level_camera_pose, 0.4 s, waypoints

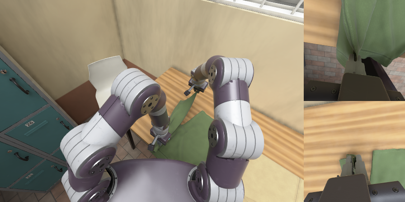R 285 619 554, 28 90 34, 78 -1 -63, 10. L 46 703 252, 4 100 -4, 76 -6 -65, 3. Base. Camera 1612, 0 80 60, 100 0 0
R571655388528590534578499437010 L511676313504600496576494435003 B500500500

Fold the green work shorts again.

R572655388528590533578499437006 L512676313504600496576495435000 B438425501
